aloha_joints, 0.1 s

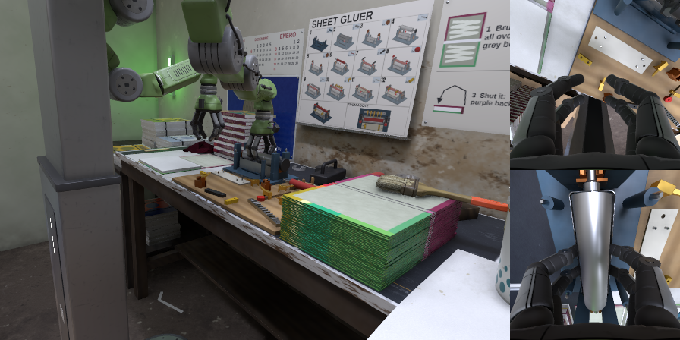R joints -35 34 32 22 146 107 0, 543 128 934, 0 -1 -100, -100 -2 0, 37, tips 18 -28 146, 18 25 146, -18 25 146, -18 -27 146. L joints 0 -57 85 84 119 148 -126, 346 204 1018, 0 0 -100, 42 -91 0, 32, tips 18 24 147, 18 -24 146, -18 -24 146, -18 24 147. Torso joints 822. Base. Camera -251 -766 1185, 63 74 -25, 77 -64 5
[0.005, -0.987, 1.486, 1.466, 2.083, 2.589, -2.201, 0.25, 0.018, 0.024, 0.147, 0.018, -0.024, 0.146, -0.018, -0.024, 0.146, -0.018, 0.024, 0.147, -0.607, 0.595, 0.556, 0.381, 2.548, 1.865, -0.004, 0.29, 0.018, -0.028, 0.146, 0.018, 0.025, 0.146, -0.018, 0.025, 0.146, -0.018, -0.027, 0.146, 0.822, 0.000, 0.000, 0.000]

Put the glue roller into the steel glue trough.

[0.005, -0.986, 1.486, 1.466, 2.083, 2.589, -2.201, 0.25, 0.018, 0.025, 0.147, 0.018, -0.023, 0.146, -0.018, -0.024, 0.147, -0.018, 0.025, 0.147, -0.608, 0.598, 0.551, 0.379, 2.548, 1.863, -0.002, 0.25, 0.018, -0.028, 0.146, 0.018, 0.025, 0.146, -0.018, 0.025, 0.146, -0.018, -0.028, 0.146, 0.823, 0.000, 0.000, 0.000]
